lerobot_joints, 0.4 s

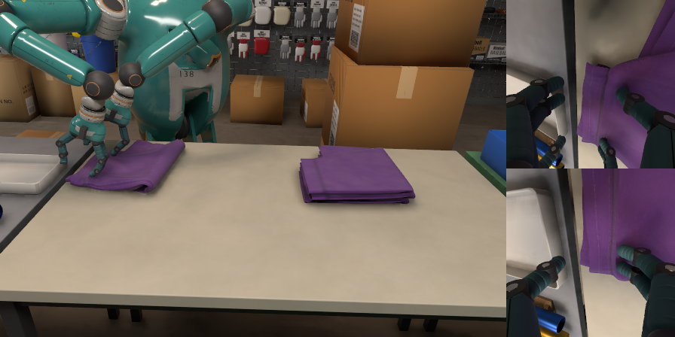R joints 62 90 -80 122 78 -83 -5, 281 -437 51, -21 -30 -93, 54 76 -37, 63, tips 0 -40 145, 12 40 147, -12 40 147. L joints 114 -18 -103 68 -60 31 150, 186 -352 52, -19 -43 -88, 52 72 -46, 63, tips 0 40 145, 12 -40 147, -12 -40 146. Torso joints 486. Base. Camera 1313 -601 533, -72 52 -46, 57 82 3
{"right_j1.pos": 62.1, "right_j2.pos": 90.4, "right_j3.pos": -80.5, "right_j4.pos": 121.8, "right_j5.pos": 77.8, "right_j6.pos": -83.4, "right_j7.pos": -5.2, "right_grip.pos": 50, "right_thumb_x.pos": 0.0, "right_thumb_y.pos": -40.3, "right_thumb_z.pos": 145.4, "right_index_x.pos": 11.5, "right_index_y.pos": 40.4, "right_index_z.pos": 146.9, "right_middle_x.pos": -11.5, "right_middle_y.pos": 40.1, "right_middle_z.pos": 146.6, "left_j1.pos": 114.4, "left_j2.pos": -17.5, "left_j3.pos": -102.8, "left_j4.pos": 68.2, "left_j5.pos": -60.5, "left_j6.pos": 31.0, "left_j7.pos": 149.6, "left_grip.pos": 50, "left_thumb_x.pos": 0.0, "left_thumb_y.pos": 40.3, "left_thumb_z.pos": 145.3, "left_index_x.pos": 11.5, "left_index_y.pos": -40.1, "left_index_z.pos": 146.5, "left_middle_x.pos": -11.5, "left_middle_y.pos": -40.1, "left_middle_z.pos": 146.2, "t1.pos": 485.6, "forward.pos": 0.0, "left.pos": 0.0, "turn_left.pos": 0.0}

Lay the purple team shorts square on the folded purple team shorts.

{"right_j1.pos": 64.0, "right_j2.pos": 92.1, "right_j3.pos": -78.8, "right_j4.pos": 123.1, "right_j5.pos": 80.5, "right_j6.pos": -85.8, "right_j7.pos": -6.0, "right_grip.pos": 51, "right_thumb_x.pos": 0.0, "right_thumb_y.pos": -41.3, "right_thumb_z.pos": 145.4, "right_index_x.pos": 11.5, "right_index_y.pos": 40.4, "right_index_z.pos": 146.7, "right_middle_x.pos": -11.5, "right_middle_y.pos": 40.0, "right_middle_z.pos": 146.4, "left_j1.pos": 117.5, "left_j2.pos": -15.6, "left_j3.pos": -101.0, "left_j4.pos": 70.6, "left_j5.pos": -59.7, "left_j6.pos": 32.2, "left_j7.pos": 150.7, "left_grip.pos": 51, "left_thumb_x.pos": 0.0, "left_thumb_y.pos": 41.3, "left_thumb_z.pos": 145.2, "left_index_x.pos": 11.5, "left_index_y.pos": -40.3, "left_index_z.pos": 146.5, "left_middle_x.pos": -11.5, "left_middle_y.pos": -40.1, "left_middle_z.pos": 147.2, "t1.pos": 485.6, "forward.pos": 0.0, "left.pos": 0.0, "turn_left.pos": 0.0}
